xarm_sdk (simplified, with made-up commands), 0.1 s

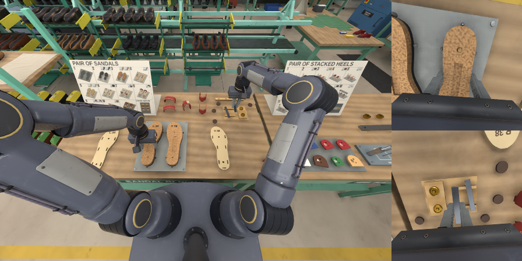R 596 -231 70, -1 -1 -100, 1 100 -1, 13. L 346 235 32, 1 1 -100, -4 100 0, 55. Base. Head 0 56. Camera 44 0 627, 56 0 -83, 0 -100 0
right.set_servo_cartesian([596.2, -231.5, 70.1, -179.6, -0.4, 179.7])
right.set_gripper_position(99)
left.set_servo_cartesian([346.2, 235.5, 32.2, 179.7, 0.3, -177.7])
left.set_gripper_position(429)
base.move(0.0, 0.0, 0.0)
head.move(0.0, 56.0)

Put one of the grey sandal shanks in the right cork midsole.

right.set_gripper_position(1)
left.set_servo_cartesian([346.1, 235.5, 32.0, 179.7, 0.5, -177.7])
left.set_gripper_position(591)
base.move(0.2, -0.3, 0.0)
